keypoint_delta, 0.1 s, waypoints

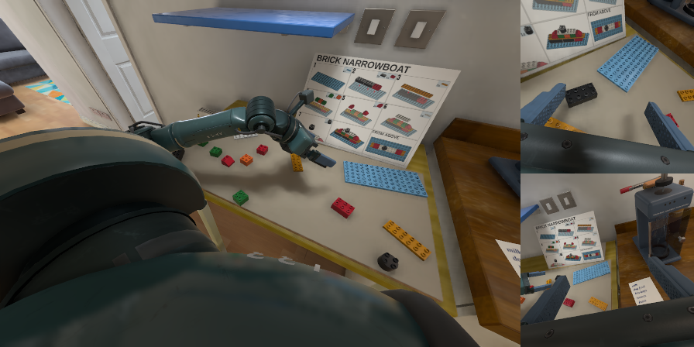R 414 36 -21, 32 38 87, 93 5 -37, 110. L 168 307 384, 79 58 19, 23 0 -97, 110. Base. Head 41 47. Camera 423, 0 73 68, 100 0 0

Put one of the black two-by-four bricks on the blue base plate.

R500500500 L486501504492499535512501457 B500500500 E499500
